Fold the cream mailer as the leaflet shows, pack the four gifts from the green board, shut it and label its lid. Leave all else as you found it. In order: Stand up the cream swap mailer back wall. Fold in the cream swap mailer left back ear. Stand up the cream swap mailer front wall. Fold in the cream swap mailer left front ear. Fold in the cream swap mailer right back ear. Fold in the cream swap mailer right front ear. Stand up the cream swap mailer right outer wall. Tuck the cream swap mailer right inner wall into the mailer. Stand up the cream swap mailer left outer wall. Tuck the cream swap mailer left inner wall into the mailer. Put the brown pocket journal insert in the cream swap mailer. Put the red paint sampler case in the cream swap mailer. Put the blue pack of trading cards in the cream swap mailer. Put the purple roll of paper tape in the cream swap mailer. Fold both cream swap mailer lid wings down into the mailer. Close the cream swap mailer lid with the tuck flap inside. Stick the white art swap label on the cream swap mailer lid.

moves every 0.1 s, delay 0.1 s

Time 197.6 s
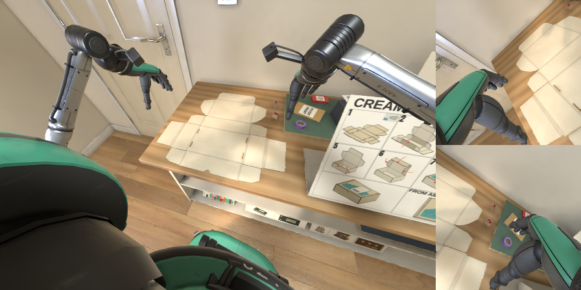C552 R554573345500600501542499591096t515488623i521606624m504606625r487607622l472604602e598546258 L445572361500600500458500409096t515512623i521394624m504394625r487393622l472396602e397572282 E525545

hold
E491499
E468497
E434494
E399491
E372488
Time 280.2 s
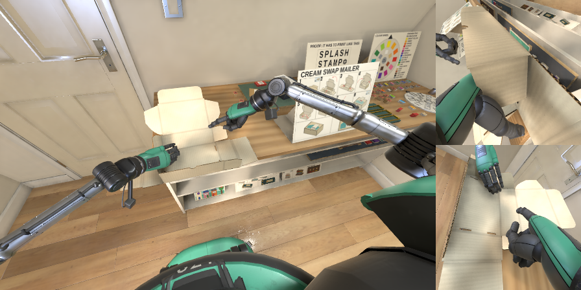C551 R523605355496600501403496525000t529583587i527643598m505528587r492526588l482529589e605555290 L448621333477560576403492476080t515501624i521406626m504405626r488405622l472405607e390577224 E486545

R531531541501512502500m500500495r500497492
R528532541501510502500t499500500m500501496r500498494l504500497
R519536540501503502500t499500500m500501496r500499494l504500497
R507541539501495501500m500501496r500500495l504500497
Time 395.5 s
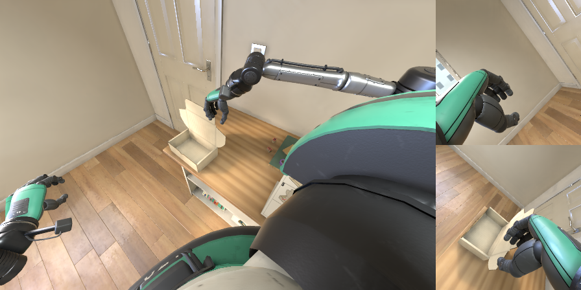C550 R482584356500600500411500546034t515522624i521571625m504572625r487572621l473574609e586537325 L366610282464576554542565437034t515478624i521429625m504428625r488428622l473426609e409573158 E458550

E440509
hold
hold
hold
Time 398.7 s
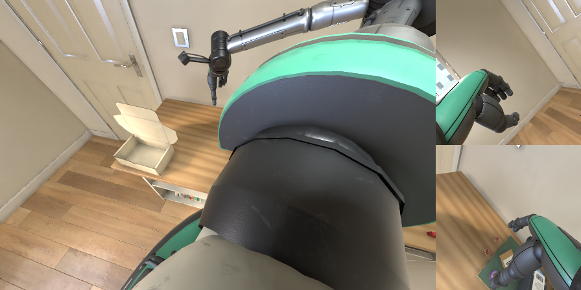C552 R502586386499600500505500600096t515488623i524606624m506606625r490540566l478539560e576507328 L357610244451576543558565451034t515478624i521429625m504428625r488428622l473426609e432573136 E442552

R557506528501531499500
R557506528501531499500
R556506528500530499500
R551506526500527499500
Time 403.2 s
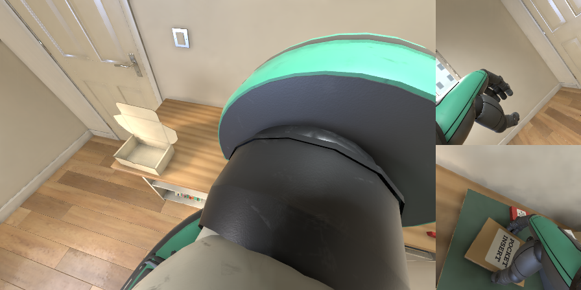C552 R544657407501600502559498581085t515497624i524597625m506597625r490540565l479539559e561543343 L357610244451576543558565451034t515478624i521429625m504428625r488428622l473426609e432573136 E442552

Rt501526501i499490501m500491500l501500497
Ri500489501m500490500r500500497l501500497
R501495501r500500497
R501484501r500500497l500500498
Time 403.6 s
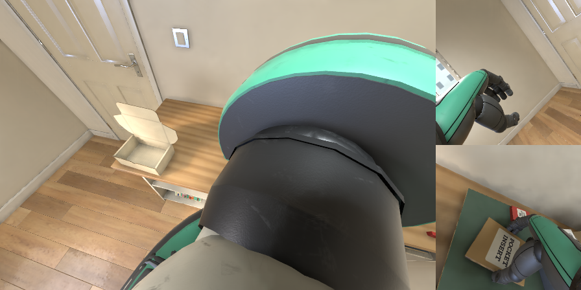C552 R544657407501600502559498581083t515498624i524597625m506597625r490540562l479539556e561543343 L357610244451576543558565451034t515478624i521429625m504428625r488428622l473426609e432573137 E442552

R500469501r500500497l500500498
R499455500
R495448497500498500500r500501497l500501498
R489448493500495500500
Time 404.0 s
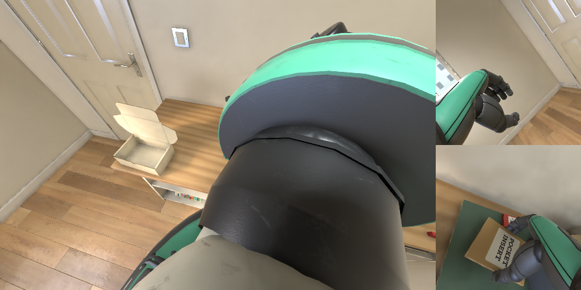C552 R543639406501600503557497582083t515498624i524597625m507597625r490540559l479540553e566531341 L357610244451576543558565451034t515478624i521429625m504428625r488428622l473426609e432573136 E442552

R477456485499491500500r500501498l500501498e515470488
R465468477499486500500e511479490
R456478471499483500500r499501498l500501498
R454482469498481500500
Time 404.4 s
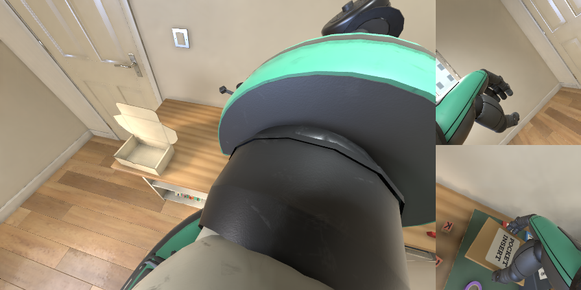C552 R529626397501600502540497591083t515498624i524597625m507597625r490541557l478541551e570521337 L357610244451576543558565451034t515478624i521429625m504428625r488428622l473426609e432573136 E442552

R453482469498481501500
R454481470499481501500r500502499
R454482469499481501500
R455483468499480500500
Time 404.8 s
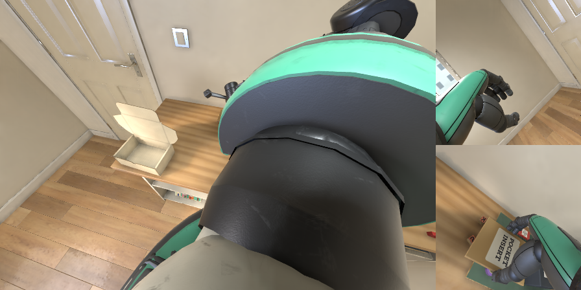C552 R513619386501600502518498598083t515498624i524597625m507597625r490543556l478542551e571519336 L357610244451576543558565451034t515478624i521429625m504428625r488428622l473426609e432573136 E442552

R456486465499478500500
R458490461499475501500
R461496458498472501500
R466500455499470500500
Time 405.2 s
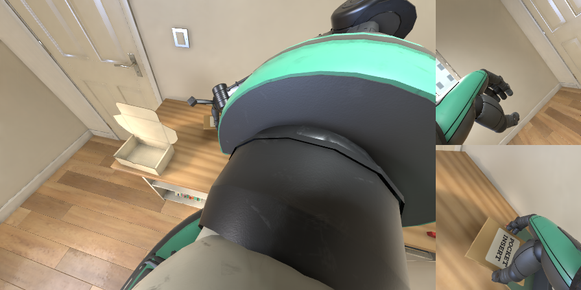C552 R494615369500600500479500598083t515498624i524597625m507597625r490543556l478541551e570519337 L357610244451576543558565451034t515478624i521429625m504428625r488428622l473426609e432573136 E442552

R470504453499468500500
R472506453499467501500
R473509454499468501500
R471511455499468501500
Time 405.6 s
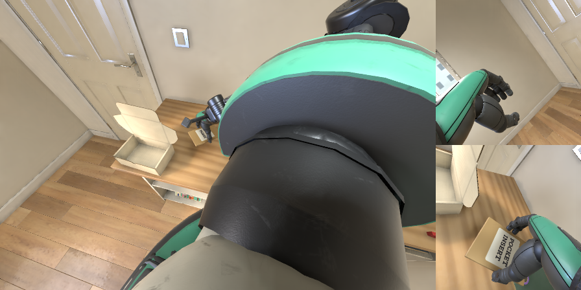C552 R484617352500600500443500582083t515498624i524597625m507597625r490543556l478541551e569521338 L357610244451576543558565451034t515478624i521429625m504428625r488428622l473426609e432573136 E442552

R466515459499469500500
R461519466500471500500
R456523473500474501500
R453525479499476501500
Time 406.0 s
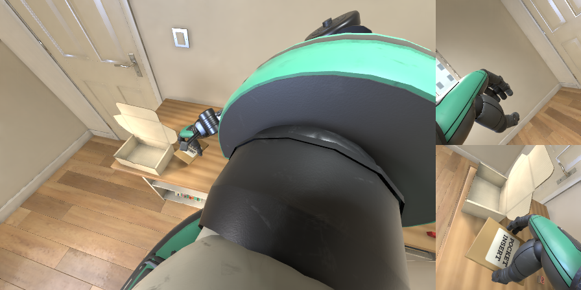C552 R466626336500600500413500549083t515498624i524597625m507597625r490543556l478541551e563535343 L357610244451576542558565451034t515478624i521429625m504428625r488428622l473426609e432572136 E442552

R457523484499480501500
R464519488500485501500
R477512492500490500500
R489505496
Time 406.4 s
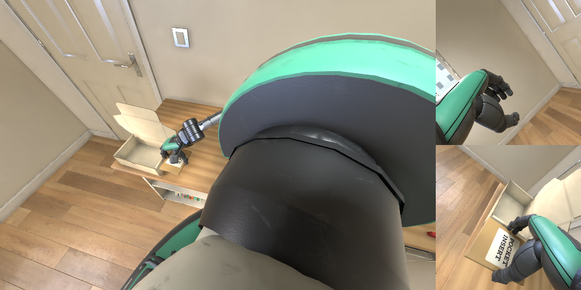C552 R454633332500600500405500531083t515498624i524597625m507597625r490543556l478541551e554551344 L357610244451576542558565451034t515478624i521429625m504428625r488428622l473426609e432572136 E442552

hold
R501500501
hold
hold
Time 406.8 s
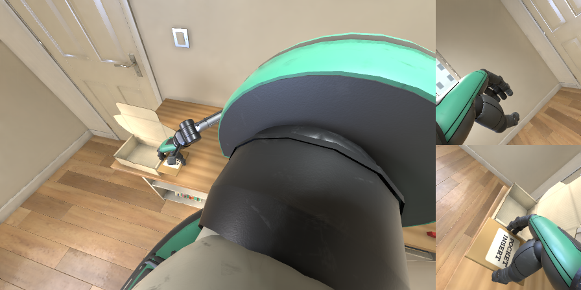C552 R453633332500600500405500530083t515498624i524597625m507597625r490543556l478541551e553551344 L357610244451576543558565451034t515478624i521429625m504428625r488428622l473426609e432572136 E442552

hold
R487500505500500501500
R474501511e481513502
R460501517
R453502520501500501500
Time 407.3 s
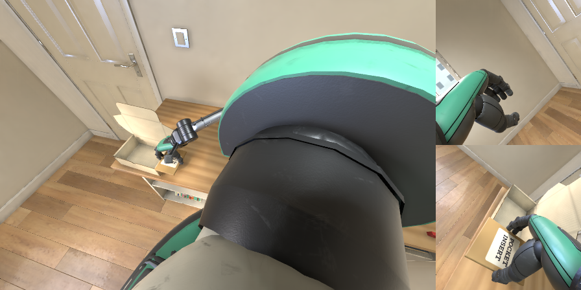C552 R447634335499600500405500530083t515498624i524597625m507597625r490543556l478541551e547556345 L357609244451576543558565451034t515478624i521429625m504428625r488428622l473426609e432573136 E442552

R449502521
R449502521
R449501521
R450501521501500501500
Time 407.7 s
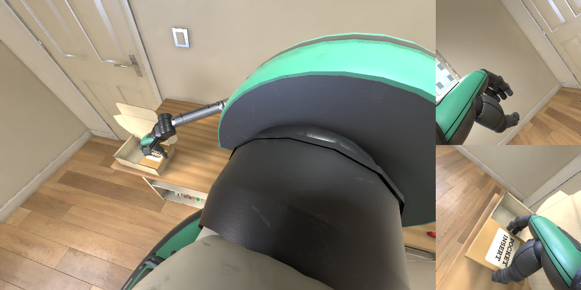C552 R424635344499600500405499530083t515498624i524597625m507597625r490543556l478541551e530565344 L357610244451576542558565451034t515478624i521429625m504428625r488428622l473426609e432573136 E442552

R450501521501500502500e454508493
R452504521t502523500i499488501
R461513521
R474525519
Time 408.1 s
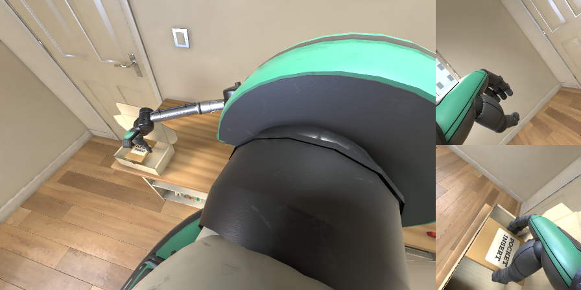C552 R407636351498600500405498530083t515498624i524597625m507597625r490543556l478541551e512568340 L357610244451576542558565451034t515478624i521429625m504428625r488428622l473426609e432573136 E442552

R488533513501500501500
R497537506
R502539502
R502537500
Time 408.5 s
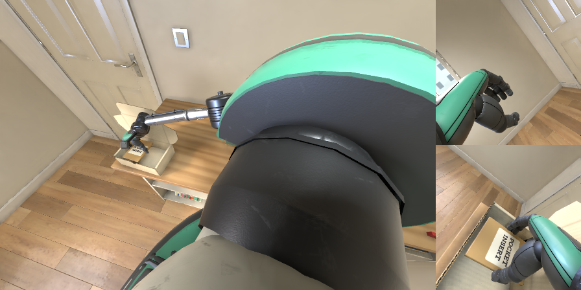C552 R402649356498600500404498530083t516498624i524597625m506597625r490543556l478541551e504573334 L357610244451576542558565451034t515478624i521429625m504428625r488428622l473426609e432573136 E442552

R501529500
R500521500
R500510500t500523500
hold
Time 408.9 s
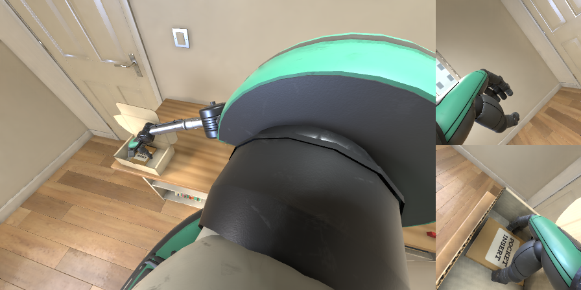C552 R402660356497600501405497530083t516498624i524597625m506597625r490543556l478541551e500576330 L357610244451576542558565451034t515478624i521429625m504428625r488428622l473426609e432573136 E442552

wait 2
Rt500511501i499494501m500495500
Rt500499500i500499500m500499500
Ri500501500m500501500
Rt500499500i500502500m500502500
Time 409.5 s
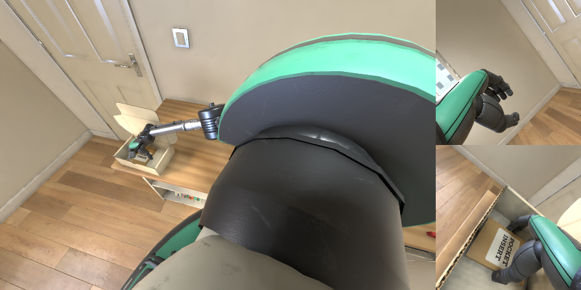C552 R402660356498600501405497530087t515496624i524598625m506598625r490543556l478541551e500576330 L357610244451576543558565451034t515478624i521429625m504428625r488428622l473426609e432573137 E442552

Rt500499500i500503500m500503500
Rt500498500i500503500m500503500
Rt500492499i500504500m500507500r500498504l500499503
Rt500489498
Rt500490497i500504499r500498507l501498506
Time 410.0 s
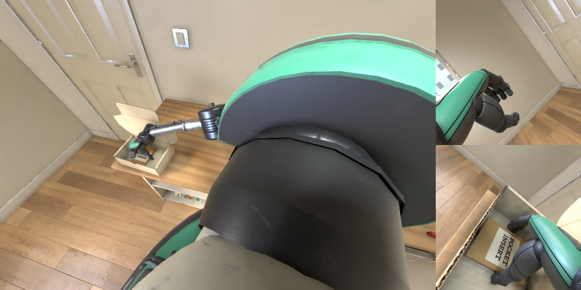C552 R402660356497600501405497530096t515488623i524604625m507605625r490541559l478540553e500576330 L357610244451576543558565451034t515478624i521429625m504428625r488428622l473426609e432573137 E442552

Rt500495498m500503500r500500504
R500501500t500500501r500500504l500500503
Rt500502501m500502500r500500502l500500502
Rr500500502l500500502
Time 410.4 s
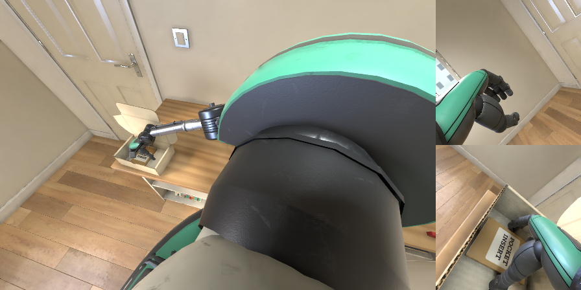C552 R402660356497600501405497530096t515485622i524606624m507606625r490541563l478540557e500576330 L357610244451576543558565451034t515478624i521429625m504428625r488428622l473426609e432573137 E442552

Rr500500502
hold
Rt500501501r500499501l501500501
Rm499501500r500499501
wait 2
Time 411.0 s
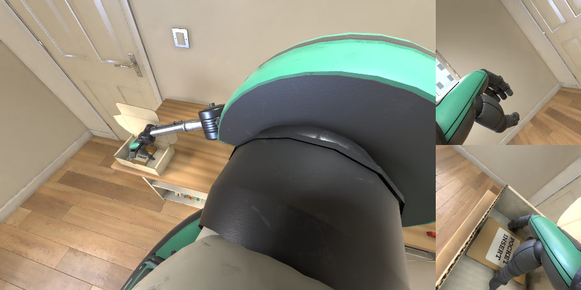C552 R402660356497600501405497530096t515487623i524606624m506607625r490540566l479539560e500576330 L357610244451576543558565451034t515478624i521429625m504428625r488428622l473426609e432573137 E442552

hold
Rt500501500m500501500
hold
Rt500502500
Rt500502501
hold
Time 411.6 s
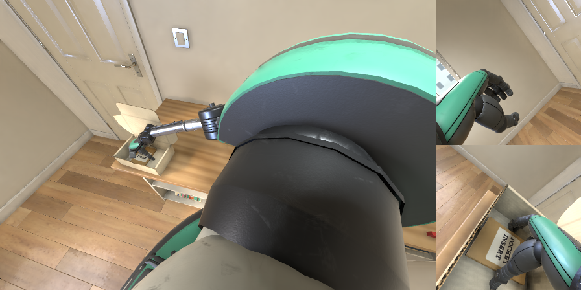C552 R402660356497600501405497530096t515488623i524606624m506607625r490540566l479539560e500576330 L357610244451576543558565451034t515478624i521429625m504428625r488428622l473426609e432573137 E442552

Rt500501500
hold
hold
hold
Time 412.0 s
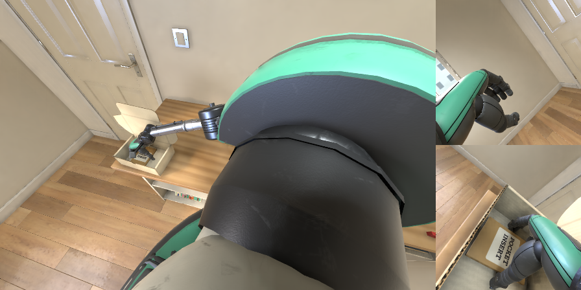C552 R402660356497600501405497530096t515488622i524606624m506607625r490540566l479539560e500576330 L357610244451576543558565451034t515478624i521429625m504428625r488428622l473426609e432573137 E442552

hold
Rt500501501
Rm500500501
Rm500499500
hold
R500493500t500499500
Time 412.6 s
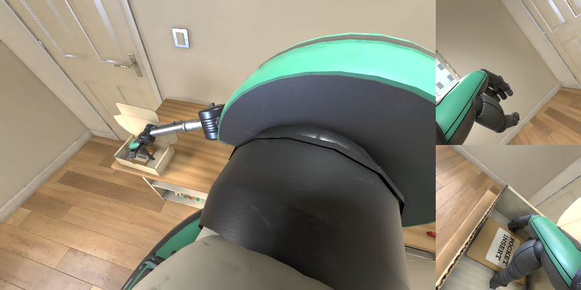C552 R402660356497600501405497530096t515489623i524606624m506607625r490540566l479539560e500576330 L357610244451576543558565451034t515478624i521429625m504428625r488428622l473426609e432573137 E442552

R500480500
R499464500
R499453499e516483520
R510453493e525482522
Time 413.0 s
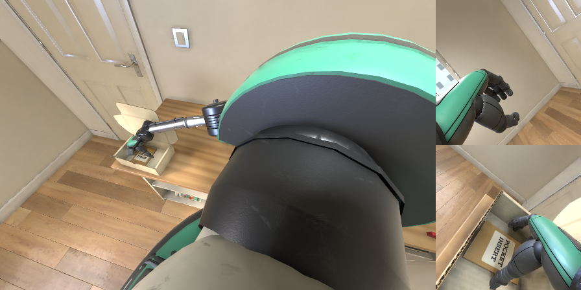C552 R402648356497600501405497530096t515488623i524606624m506606625r490540566l479539560e505572335 L357610244451576543558565451034t515478624i521429625m504428625r488428622l473426609e432573136 E442552

R527462485
R544475479499500499500
R553485476
R558491474
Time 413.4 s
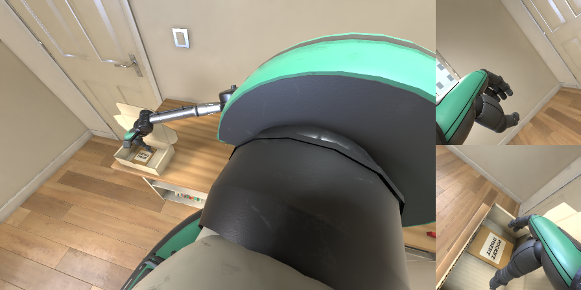C552 R414637350497600501405497530096t515488623i524606624m506606625r490540566l479539560e524567343 L357610244451576543558565451034t515478624i521429625m504428625r488428622l473426609e432573136 E442552

R558493473499500498500
R558493473
R558493474
R559491478499501498500
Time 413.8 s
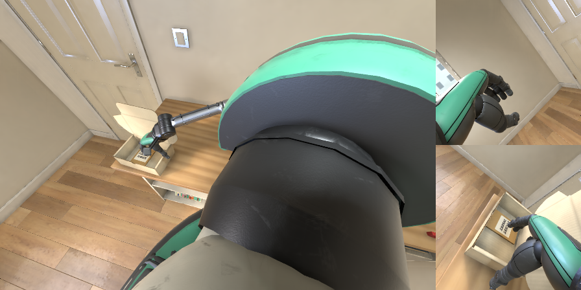C552 R437634339498600501405498530096t515488623i524606624m506606625r490540566l479539560e544559345 L357610244451576543558565451034t515478624i521429625m504428625r488428622l473426609e432573136 E442552

R559487484499504498500
R558482495499509499500
R557478507499514499500
R554476519499518499500
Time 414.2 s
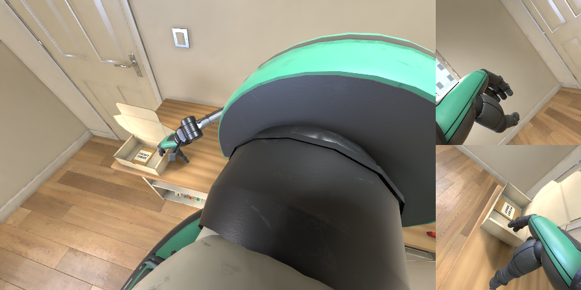C552 R460628335499600501408499538096t515488623i524606624m506606625r490540566l479539560e560540344 L357610244451576543558565451034t515478624i521429625m504428625r488428622l473426609e432573136 E442552

R551476527499521499500e527442486
R546479536499524499500
R540483544500527499500
R536487550500528499500
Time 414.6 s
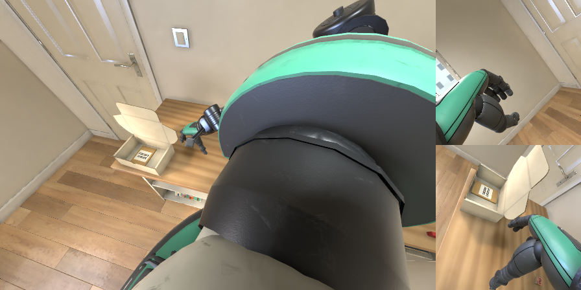C552 R482618349500600500427500568096t515488623i524606624m506606625r490540566l479539560e569520338 L357609244451576543558565451034t515478624i521429625m504428625r488428622l473426609e432572136 E442552

R533489554500529500500
R533492555500528500500
R535495553500526499500
R539499549501523499500
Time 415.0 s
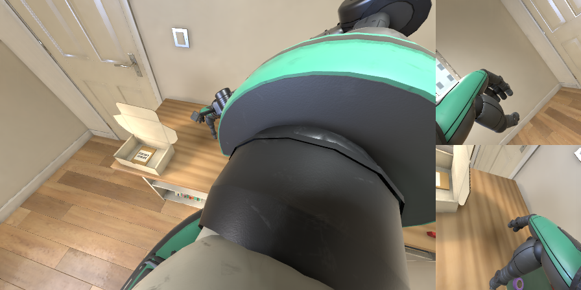C552 R493615368499600500454500589096t515488623i524606624m506606625r490540566l479539560e572514334 L357609244451576543558565451034t515478624i521429625m504428625r488428622l473426609e432572136 E442552

R543502546501521500500
R545507542501517500500
R548509540501515499500
R549511537501513499500
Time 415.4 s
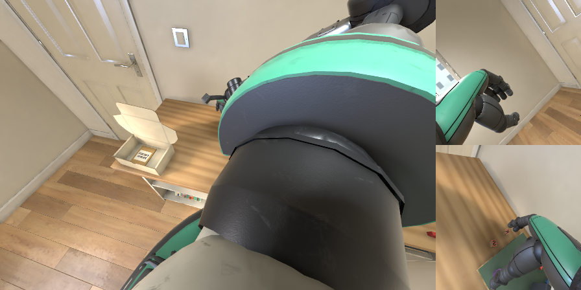C552 R511617386499600500480500598096t515488623i524606624m506606625r490540566l479539560e573512333 L357609244451576543558565451034t515478624i521429625m504428625r488428622l473426609e432572136 E442552

R549512537501512500500
R549512537501512500500
R549512537501513500500
R549511537502513499500
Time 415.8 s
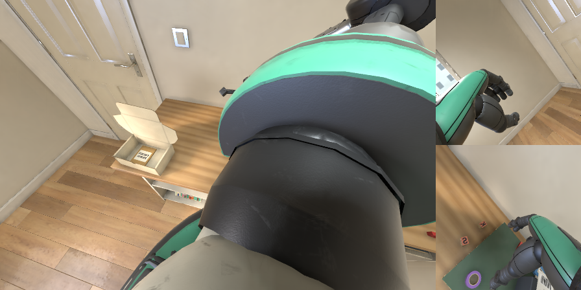C552 R531622401500600501497499600096t515488623i524606624m506606625r490540566l479539560e573513333 L357609244451576543558565451034t515478624i521429625m504428625r488428622l473426609e432572136 E442552

R550512537502512499500
R548514536501511500500
R547517535501511500500
R538520530501508500500
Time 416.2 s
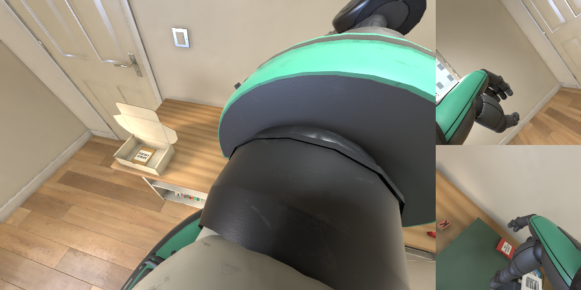C552 R550627416500600502514498599096t515488623i524606624m506606625r490540566l479539560e570520337 L357609244451576543558565451034t515478624i521429625m504428625r488428622l473426609e432572136 E442552

R527523522
R515518513
R506509505501500499500
hold
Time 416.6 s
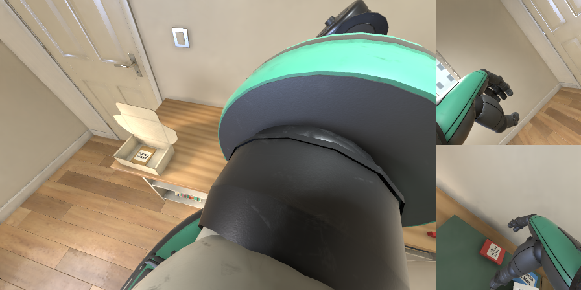C552 R560635424500600502519498598096t515488623i524606624m506606625r490540566l479539560e567527340 L357609244451576543558565451034t515478624i521429625m504428625r488428622l473426609e432572136 E442552

hold
hold
hold
hold
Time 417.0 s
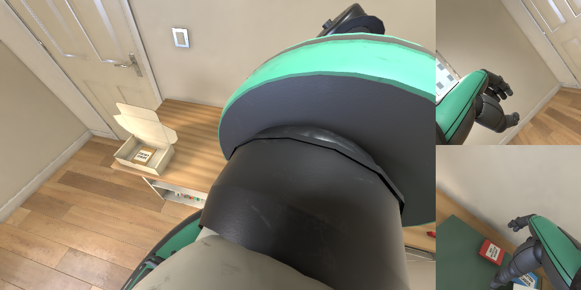C552 R561635424501600503519497598096t515488623i524606624m506606625r490540566l479539560e567528340 L357609244451576543558565451034t515478624i521429625m504428625r488428622l473426609e432572136 E442552

hold
R499500500
hold
hold
R500502501t500502501i500498501m500499500
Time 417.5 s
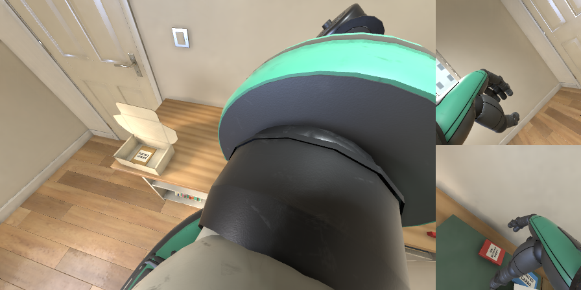C552 R560635424500600503519497598096t515488623i524606624m506606625r490540566l479539560e567528340 L357609244451576543558565451034t515478624i521429625m504428625r488428622l473426609e432572136 E442552

R501513505t500508501i500489501m500494500
R503526510t500513501i500484501m500488500
R503533512t500512500m500488500
R503534511t500512500i500490500m500488500
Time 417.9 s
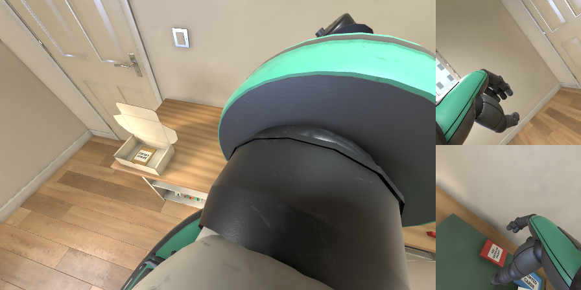C552 R561644427500600503519497598078t515500624i524591625m506596625r490540566l479539560e564537342 L357609244451576543558565451034t515478624i521429625m504428625r488428622l473426609e432572136 E442552

R502531508t500506500m500490500
R502526506t500506500m500495500
R501521504t500502500i500499500m501500500
R501516502t500507500i500498500m500499500r500500499l500500499
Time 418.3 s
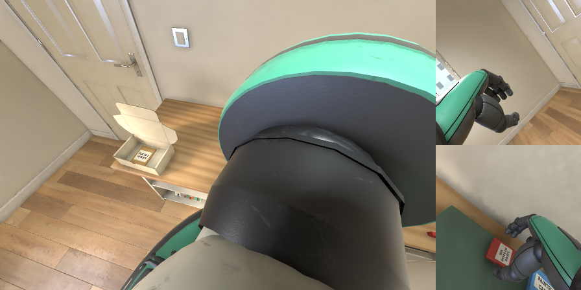C552 R561655429500600503519497598064t515507624i524586626m506588625r490540566l479539560e559550342 L357609244451576543558565451034t515478624i521429625m504428625r488428622l473426609e432572136 E442552

R501510501t500501500i500499500m500498500r499500500l500499500
Rt500504500i500498500r500500499l500500499
Rt500499500i500501500r500500501l500500501
hold
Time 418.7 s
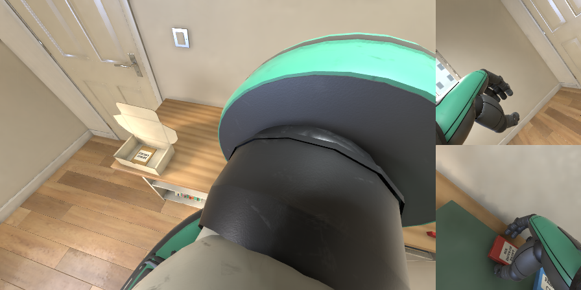C552 R562657429500600503519497598061t515509624i524585626m506586625r490540566l479539560e558552342 L357610244451576543558565451034t515478624i521429625m504428625r488428622l473426609e432572137 E442552

Rt499498500i500501500
Rt499506500i500494500m500494500
Rt500512500i500488500m500489500
Rm500488500
Rt500512500i500488500m500488500
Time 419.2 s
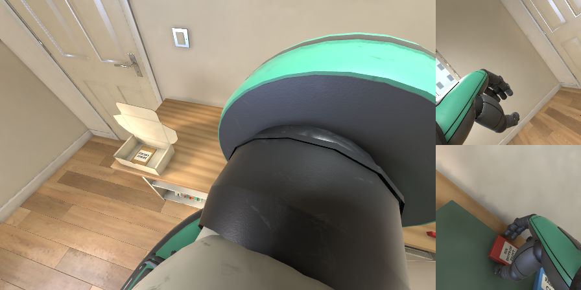C552 R561657429500600503519497598052t515511624i524577626m506578625r490540566l479539560e558552342 L357610244451576543558565451034t515478624i521429625m504428625r488428622l473426609e432573137 E442552

Rt500511500i500494500m500495500
Rt500507500i500494500m500495500
Rt500507499i499497499m500498499r500500499l500500499
Rt501515497i499494498m500494498r500500497l500500497
Rt501522496i499491498m500492497l501500497
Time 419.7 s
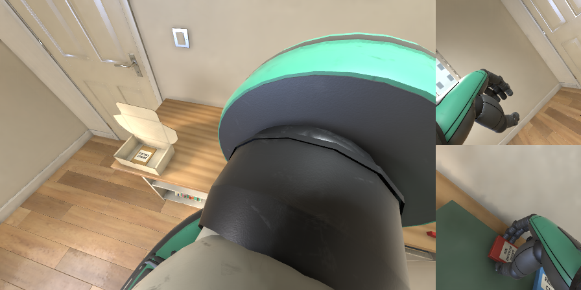C552 R562657429500600503519497598041t515515624i524570625m506571625r490540565l478539558e558552342 L357610244451576543558565451034t515478624i521429625m504428625r488428622l473426609e432572137 E442552

Rr500500497
Rt502523496i499490498m500491498r500500497l501501497
Ri499489498
Rm499490497r500500497
